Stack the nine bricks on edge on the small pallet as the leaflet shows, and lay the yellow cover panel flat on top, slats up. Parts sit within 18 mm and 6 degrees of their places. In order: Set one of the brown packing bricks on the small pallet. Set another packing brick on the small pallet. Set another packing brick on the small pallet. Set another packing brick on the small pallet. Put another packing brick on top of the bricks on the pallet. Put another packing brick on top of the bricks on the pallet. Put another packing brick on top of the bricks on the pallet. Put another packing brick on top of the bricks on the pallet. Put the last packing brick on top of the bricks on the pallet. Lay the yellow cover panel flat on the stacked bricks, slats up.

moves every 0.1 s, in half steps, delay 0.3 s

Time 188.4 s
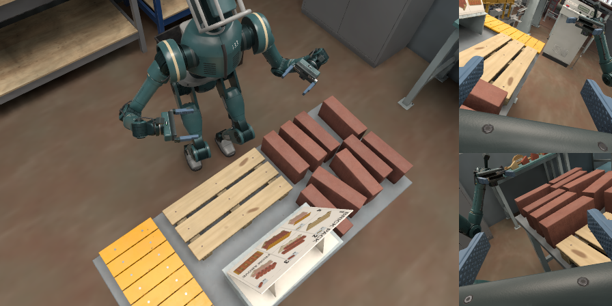C560 R476800457597510522521510403110e396842497 L581805517437507423423481561110e579857594

hold
R500496500 L500496500
R500484500e500482500 L500482500e500482500
R500466500e500466502 L500466500e498464500
R500452500e500452500 L500452500e500454500
R500444500e498450494 L500446500e506452498
R500446500e498452494 L500448500e508452498
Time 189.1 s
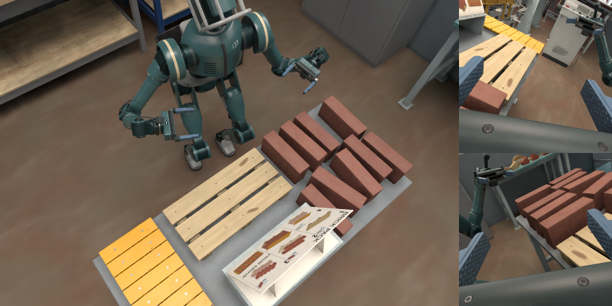C560 R476797457597510522521510403110e396841497 L581802517437507423423481561110e579856594

R500454500e500456498 L500454500e504456500
R500458500e500458500 L500458500e500458500
R500460500e500458502 L500458500e498458500
R500462500e502460504 L500460500e496458500
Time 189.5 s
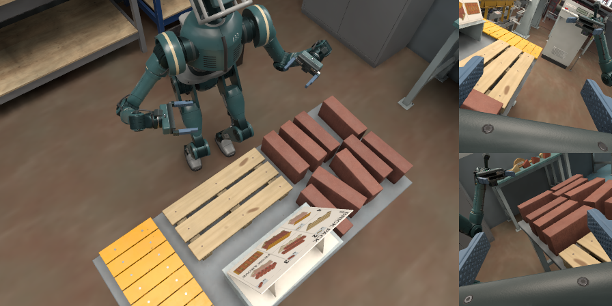C560 R476785457597510522521510403110e396829496 L581791517437507423423481561110e580843594

R500470500e502464508 L500470500e490462504
R500482500e502478506 L500484500e490476504
hold
hold
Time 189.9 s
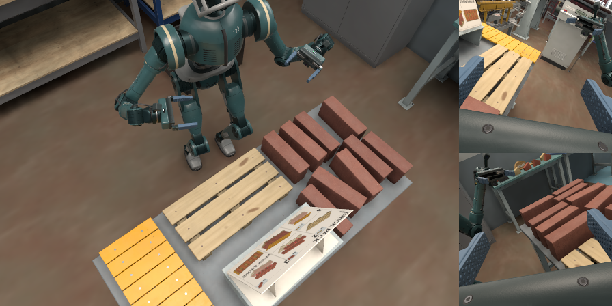C560 R476778457597510522521510403110e396822496 L581783517437507423423481561110e580837594

R500500500
hold
hold
L500500500 B501498505
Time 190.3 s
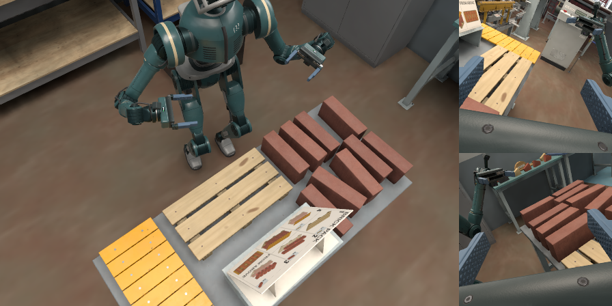C560 R476777457597510522521510403110e396819497 L581782517437507423423481561110e579834594

B503495514
B506491527
B508487540
B511482551
B513479560
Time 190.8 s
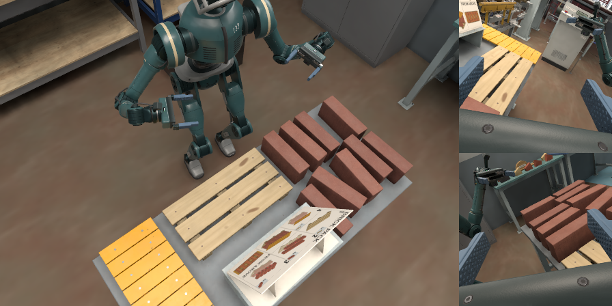C560 R477777457597510523522510403110e397819495 L581782518438507422422481560110e578834595

B515477567
B516476574
B517474578
B518473580
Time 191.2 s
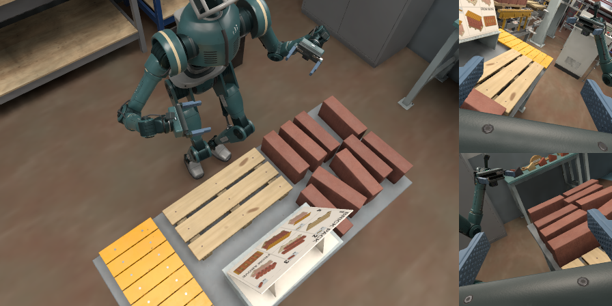C560 R489777449593510537536510407110e404819476 L583782524449507414415481549110e569834601

B518473579
B518474577
B516476573
B515478567
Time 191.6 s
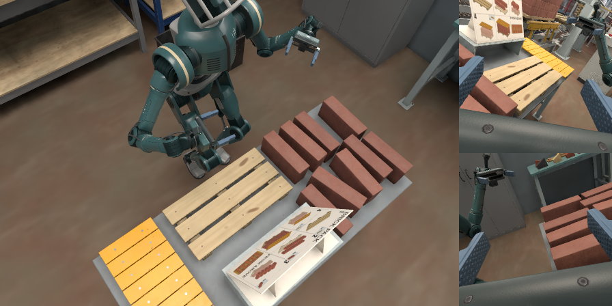C560 R509777441582510556555510417110e421819448 L584782535470507405406481529110e554834607

B513480559
B511483550
B508487539
B505491526
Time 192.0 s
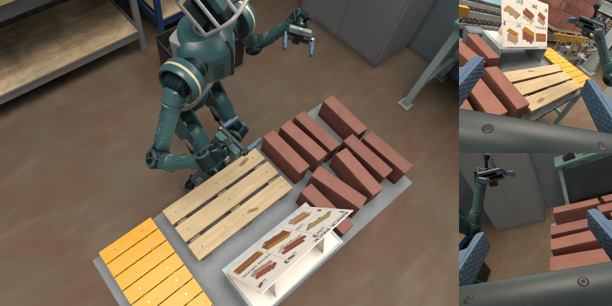C560 R530777438568510573572510431110e442819426 L584782546491507401402481508110e539834609

B502496513
hold
hold
hold
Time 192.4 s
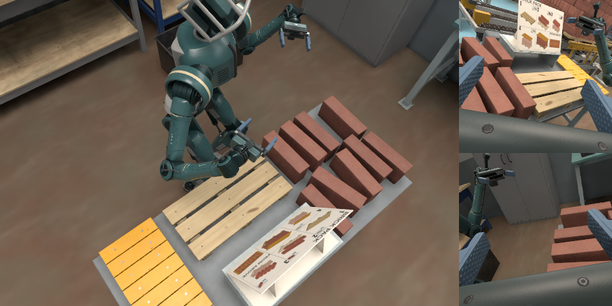C560 R542777438559510580580510440110e456819415 L582782551503507400402481496110e530834609

hold
R506514504492492500468 L515518487506496502468
R512532508482484497500 L533540471514494503500
R520548509472476497500 L550560450524490505500
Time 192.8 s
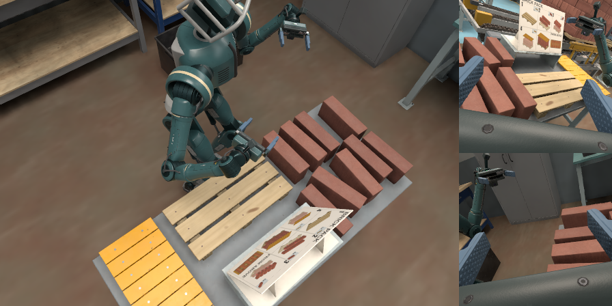C560 R543777438559510580580510441110e457819415 L582782552503507400402481496110e530834609

R526560511466472497500 L558568436528488505500
R530564509464468497500 L559572424530486505500
R532564509462468497500 L555570418530484507500e539496479
R534562507462468497500 L545566410528484507500e541498467
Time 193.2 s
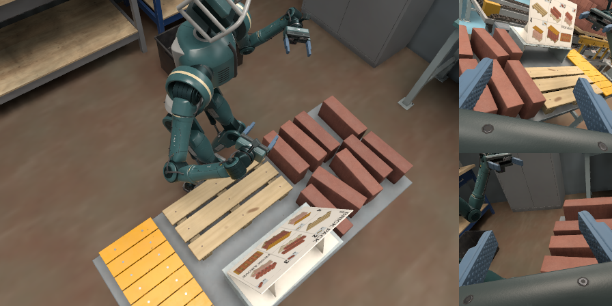C560 R545783440550518584586502448087e460817413 L588789546507516402403480490087e531833609

R536560505462468497500 L536560405528486505500e544498458
R540560503462468497500 L522556401528488505500e544498450
R544560504462470497500e564466488 L512552396526486505500e540500439
R546560504462470497500e559456484 L496550396526486505500e532504433
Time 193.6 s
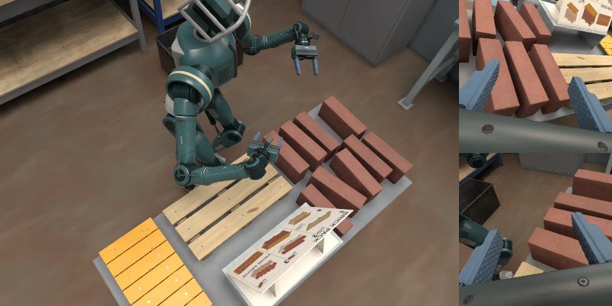C560 R551796442531540586595489471078e472813408 L599804529515537408405479476078e539832606

R546560502462470497500e559452486 L482548397526486505500e527504425
R548562502462468497500e564462498 L468548401526488507500e517504421
R552564502462468495500e568466507 L457548404526488507500e509504418
R552566502462468495500e568470514 L443550414526488507500e499506420
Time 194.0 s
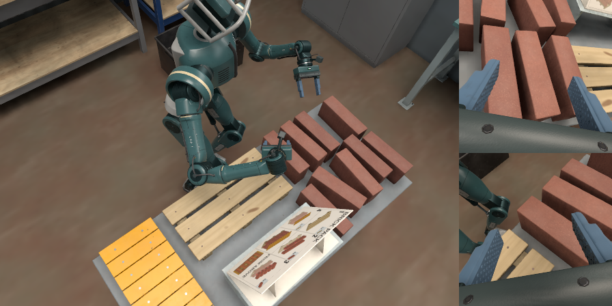C560 R561811443510565575599483502078e489804405 L601817505521557421409482463078e549832590

R552568500462470497500e567480522 L431552423528488507500e493504426
R552570502462470497500 L420552437528486505500e506494446
R554570502462468495500 L412556449530486507500e523482463
R556572502462468495500 L407560465532486507500e529478467
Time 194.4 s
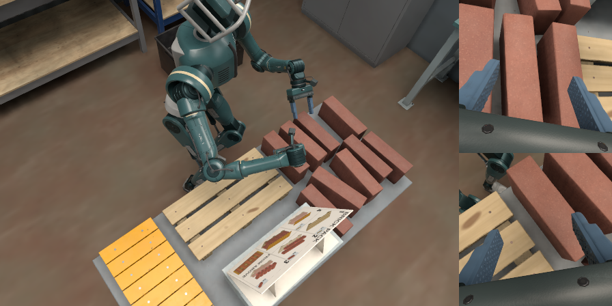C560 R572824443496583556594485530078e504798408 L590828486524572435413486452078e549833573

R554568502464470495500 L407560479532488507500e527476463
R544556502472476497500 L420548493526490507500e521480469
R530538501480484497500 L444534500520492507500e515484477
R516518503488492498500 L470518503e509490486
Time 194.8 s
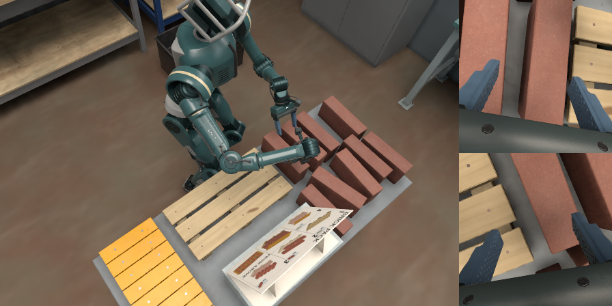C560 R582837443489594533586492551078e514796415 L575838477527584453418494442078e553830567

R506506502 L488506502504498502500
hold
R500500500
R500504502 L504504498
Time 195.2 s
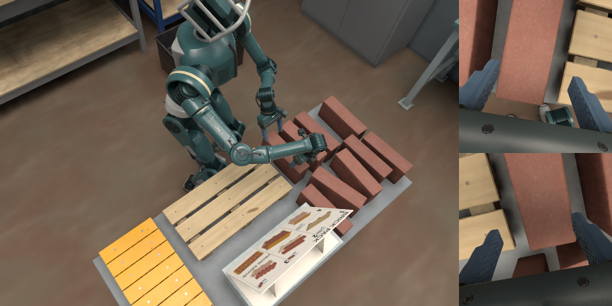C560 R588846444486598516578501563078e522795422 L562846476527591467422500437078e556827562

R504522512502498498500 L516520497e518488511
R507544520 L530538495500498500500e533478519
R507552518 L528546497e533476521
R504550510 L514546499e523482517
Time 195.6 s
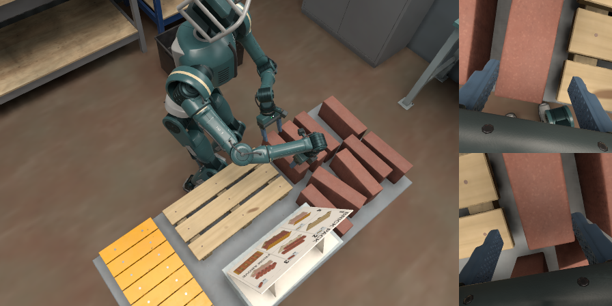C560 R588846444487598516578500563078e522796422 L562846476527591467423500437078e556827562

R500546504 L504546498e517488515
R500548500 L500546498e506498510
R502546500 L500546500e498506510
R500540500 L500542500e500502508
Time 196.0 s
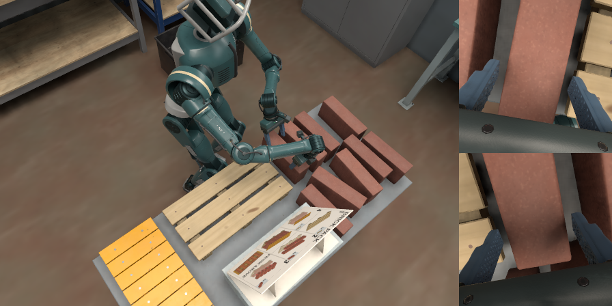C560 R589857447487598517577499564078e523800425 L567856475527591468423500436078e563822566

R500526500 L500526500e502498506
L500508500e502498502
hold
hold
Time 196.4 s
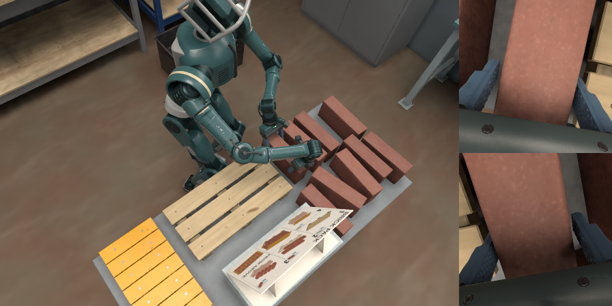C560 R589865447487598517577499564078e523802427 L567864475527591468423500436078e563823567

hold
hold
R500500500500500500460 L500500500500500502460
R500500500500500500460 L500500500500500502460
R500500500500500500460 L500500500500500500460
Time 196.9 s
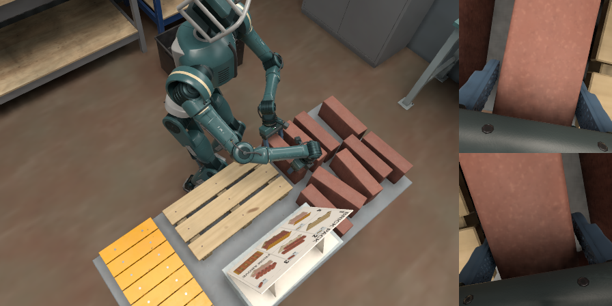C560 R589867447487598516577499564078e523803428 L567865475527591468423500436078e563822568

R500500500500500500460 L502500502500500498460
R500500500500500500490 L502500502500500500490
R500500500500500498490 L500500502500500500490
R500496500500500498490 L500496502498500502490
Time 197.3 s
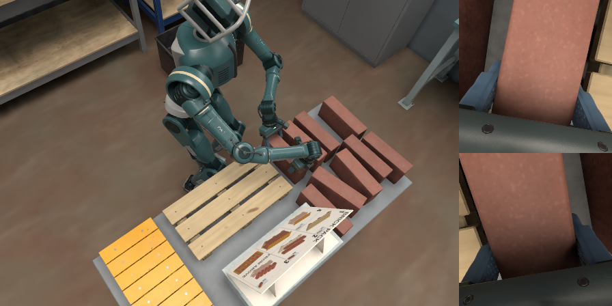C560 R589867447487598516577500564067e523802428 L567865475527591468423500436067e563822567

R500488500 L500488502
R500474500 L502474502
R500456500 L502456502
R502426500 L502428500
R502400500 L502404498
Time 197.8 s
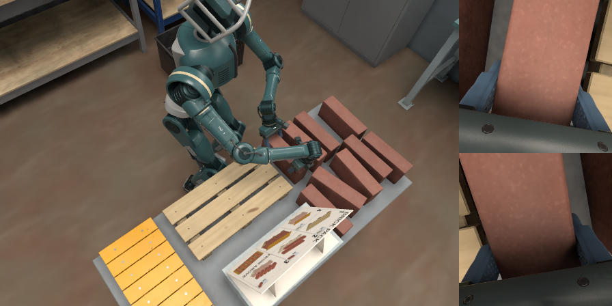C560 R589866447487598516577500564067e523803428 L567865475527591468423501436067e563822567

R502376498 L500380500e535454477
R502370498 L500374500498498500500e545442476
R502382490500502496500 L502386496498502498500e539446475
R499408478500508496500 L506412488498508498500e527460479
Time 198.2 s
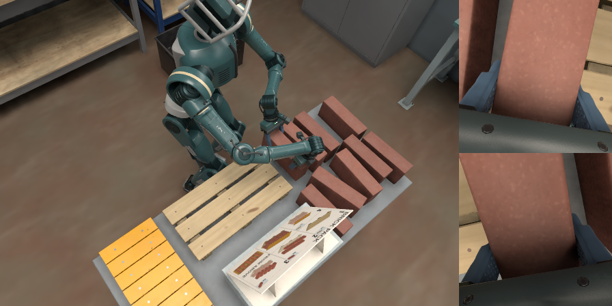C560 R589855447486598516578501563067e523799425 L567853476526591468422500437067e565820566

R495432470500516498500 L513436484496516498500e520468491
R489452468500526498500e479480469 L516456489496526500500e518474507
R485468471500530498500e473486465 L518470493496530498500e515480515
R483474471502532496500e469492467 L520474493496532498500e515482515
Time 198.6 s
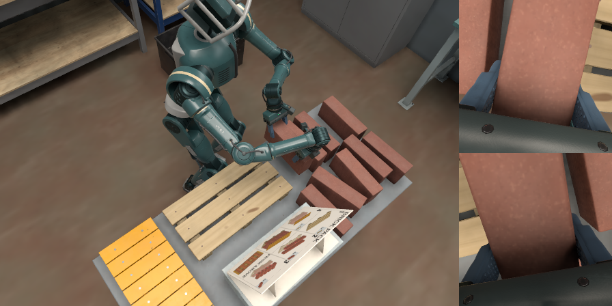C560 R589837444487598517581501559067e523792421 L568835474525591467420500440067e572810561

R483476471502532496500e469496471 L522476489496530498500e514480511
R483476469502532498500e469498475 L523476485496530500500e512480506
R483478471502532498500e469500475 L523478483496530500500e510482502
R481482473502532498500e467500475 L523480483496530500500e510482498
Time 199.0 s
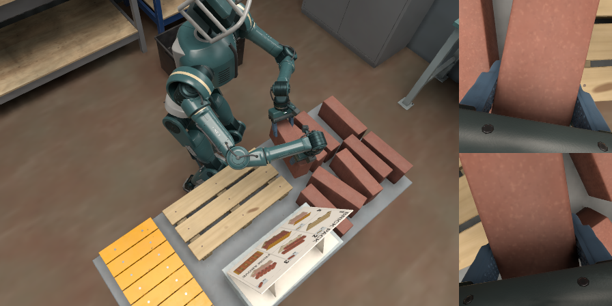C560 R586834438491598519592501539067e518790415 L572833472516591462408500461067e575806563

R481482473502532496500e467500477 L525480481496530500500e510480492
R481482473502532496500e465500477 L525480477496532500500e508480488
R481482475502532496500e465500479 L525480475496530500500e507480482
R481482477502530496500e467500481 L523480475496530500500e505480478
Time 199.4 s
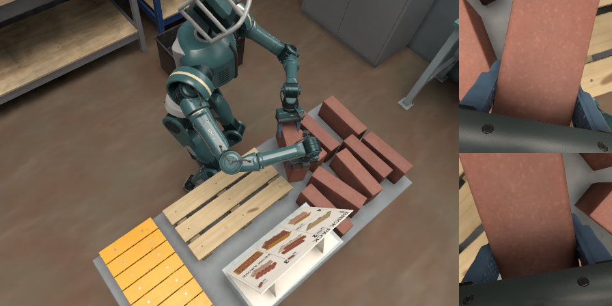C560 R582834431497598520599501512067e510791409 L578832467505591459401500488067e578802563

R481482479502530496500e467500481 L523480475496530500500e503478474
R481482481502532496500e465500483 L523480473496530500500e501478468
R481484483502530496500e467498483 L521480473496528502500e499478466
R482484487502526496500e471498485 L519482475496524502500e499478466
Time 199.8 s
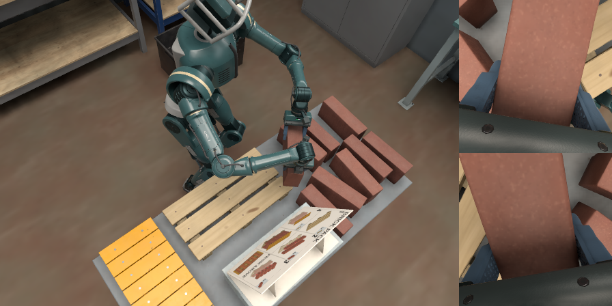C560 R579833426501598520600501491067e505792406 L583833463496591459400500509067e578799560

R486484491502520496500e476500489 L515482479496518502500e499480470
R490484496502514496500e482500491 L511482484496512502500e497484478
R492484500502508496500e486498493 L506482492496506502500e499490486
Re492498496 Le500494494
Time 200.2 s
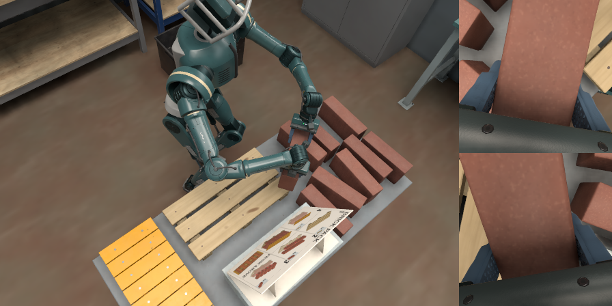C560 R575833422506598519595501469067e499792403 L587832457487591461405500531067e578795552

hold
hold
B500499497
B500494488
L498484500 B500487476
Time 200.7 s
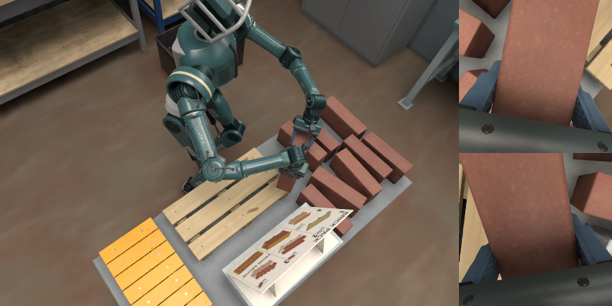C560 R575833421507598518593500463067e497792403 L589832455485591462407500537067e577794549

B500480463
B499475451
B499471442
B498467436
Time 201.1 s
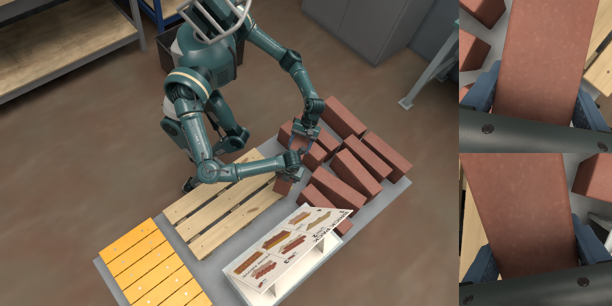C560 R569833414508598518591500459067e492792400 L584832448483591462409500541067e577794543

B498465432
B498464431
B498465432
B499467436
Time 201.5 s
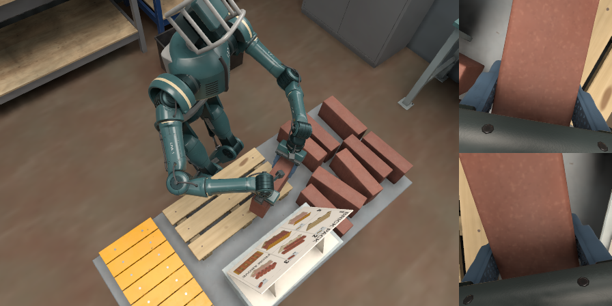C560 R538833385511598516581500441067e458792386 L560832415476591467419500558067e571793508

B499470442
B499475451
B499480462
B500487474
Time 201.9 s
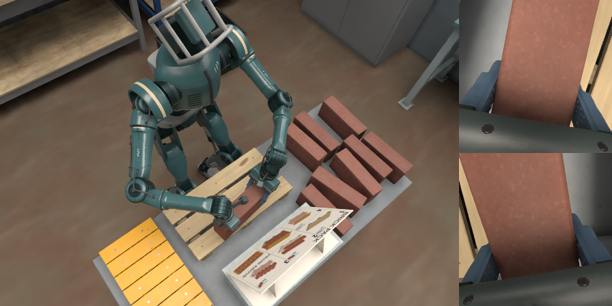C560 R507833365514598514570500429067e433792380 L534832391471591471430500571067e562794485

B500494487
hold
hold
hold
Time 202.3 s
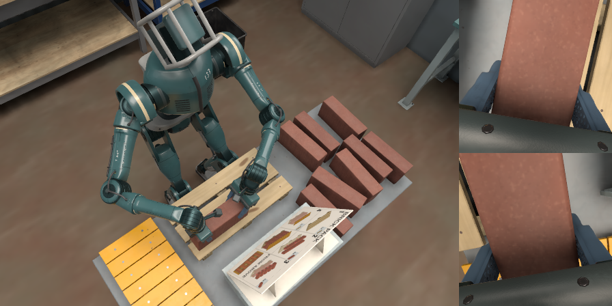C560 R487833356515598513562500422067e411792379 L516832379468591474438500578067e553794466

hold
R498510504 L498508500
R500534502500496496500 L496532502498494504500
R500554504 L496552502
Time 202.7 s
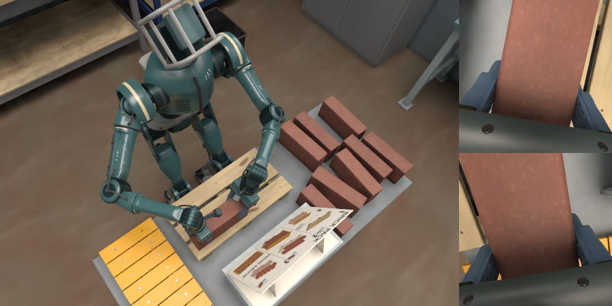C560 R488833357515598513563500422067e411792379 L517832380468591474437500578067e553794467

R500554504 L498550502
R500542506 L500540502
R502528506 L500524502
R502516506 L500514502
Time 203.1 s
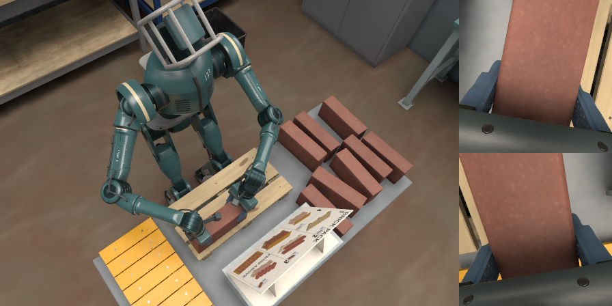C560 R488843356515598513563500423067e411795380 L517842379468591474437500577067e552797467

R502510506 L498508504
R500500506 L498498502
hold
hold
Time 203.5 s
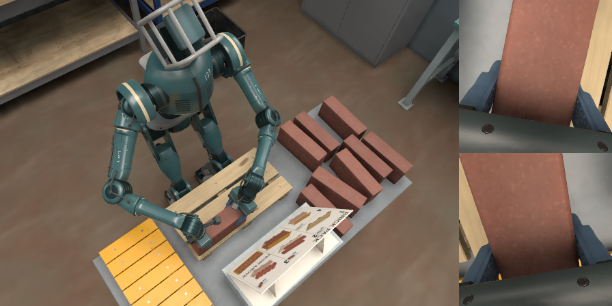C560 R487852356516598513563500423067e411799382 L516851379468591474437501578067e550801468

R502506506498498498511 L498504502500496502511
hold
hold
hold
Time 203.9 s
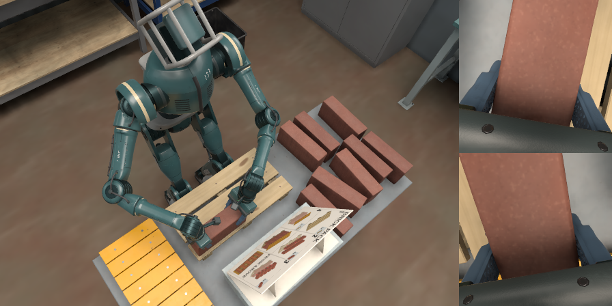C560 R487852356516598513563500423067e411799382 L516851379468591474437500578067e549801468

R498500502 L502500502
R498470502 L500470502
R498438502 L500440504
R502424508500494500500 L499424516500496500500
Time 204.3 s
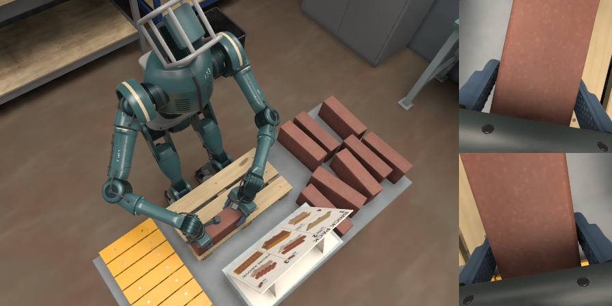C560 R488852357517598513564499423078e411799382 L516851379468591473436500577078e549801468

R505430516500488502500 L499430528500488500500
R511452514500478502500 L493452536500478500500
R518474509502468500500 L487472540500468500500e523514529
R520490507504462498500 L486492544502464502500e517524533
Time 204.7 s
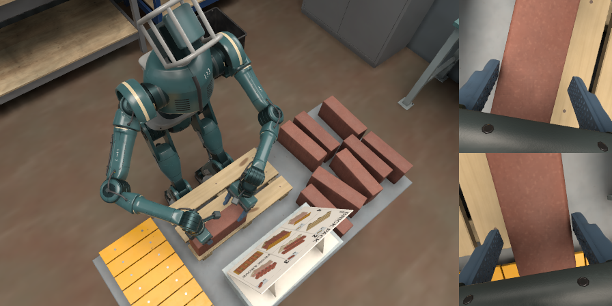C560 R488841358516598513566499425078e410796380 L516839381469591472434500575079e552798468

R522494507506462496500 L488498544502462502500
R522494511508462494500 L486498548500462500500
R521496515510462494500 L484500549500464500500
R525498517510462496500 L482502549502464500500
